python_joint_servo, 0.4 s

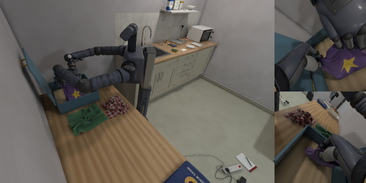R joints 82 12 -81 63 122 -83 -78, 522 41 968, -7 9 -99, -59 80 11, 0, tips 16 42 123, 21 58 127, 4 57 125, -12 47 119, -28 50 109. L joints 88 35 -89 79 94 -59 -11, 629 122 968, -6 8 -99, -59 80 10, 0, tips 13 -37 124, 22 -50 125, 2 -52 128, -13 -47 122, -28 -49 109. Torso joints 683. Base. Camera 102 1083 1690, -10 -78 -62, -99 6 9
right.servo_j([1.430, 0.212, -1.421, 1.098, 2.131, -1.441, -1.367])
right.gripper.move(0.000)
right.move_thumb(0.016, 0.042, 0.123)
right.move_index(0.021, 0.058, 0.127)
right.move_middle(0.004, 0.057, 0.125)
right.move_ring(-0.012, 0.047, 0.119)
right.move_little(-0.028, 0.050, 0.109)
left.servo_j([1.541, 0.610, -1.554, 1.373, 1.646, -1.029, -0.200])
left.gripper.move(0.000)
left.move_thumb(0.013, -0.037, 0.124)
left.move_index(0.022, -0.050, 0.125)
left.move_middle(0.002, -0.052, 0.128)
left.move_ring(-0.013, -0.047, 0.122)
left.move_little(-0.028, -0.049, 0.109)
torso.move(0.683)
base.move(0.000, 0.000, 0.000)

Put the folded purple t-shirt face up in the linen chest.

right.servo_j([1.396, 0.227, -1.415, 1.027, 2.121, -1.475, -1.452])
right.move_thumb(0.021, 0.080, 0.100)
right.move_index(0.019, 0.030, 0.113)
right.move_middle(0.005, 0.045, 0.119)
right.move_ring(-0.012, 0.046, 0.119)
right.move_little(-0.027, 0.050, 0.109)
left.servo_j([1.507, 0.517, -1.557, 1.266, 1.632, -1.011, -0.216])
left.move_thumb(0.022, -0.079, 0.099)
left.move_index(0.018, -0.024, 0.112)
left.move_middle(0.006, -0.035, 0.118)
left.move_ring(-0.013, -0.048, 0.122)
